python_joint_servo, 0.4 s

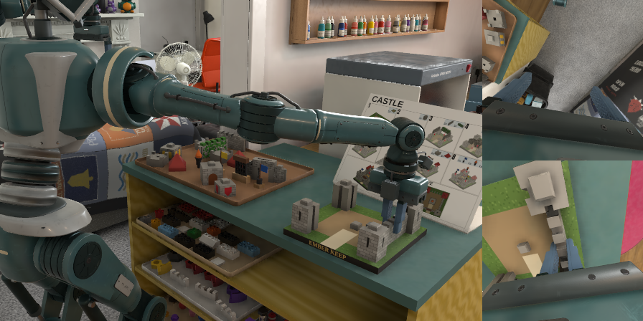R joints 113 101 -118 43 -89 83 -36, 161 -797 855, 1 0 -100, -36 -93 0, 16. L joints 127 42 -109 88 -64 97 -137, 478 233 1102, 0 0 -100, 0 100 0, 110. Torso joints 348. Base. Camera -820 -830 1322, 88 35 -33, 38 -93 2
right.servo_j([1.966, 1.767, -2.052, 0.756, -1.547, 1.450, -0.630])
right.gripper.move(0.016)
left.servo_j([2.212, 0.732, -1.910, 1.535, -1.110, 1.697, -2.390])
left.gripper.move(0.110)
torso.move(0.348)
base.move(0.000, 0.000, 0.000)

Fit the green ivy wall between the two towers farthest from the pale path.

right.servo_j([1.964, 1.769, -2.047, 0.759, -1.550, 1.451, -0.629])
right.gripper.move(0.031)
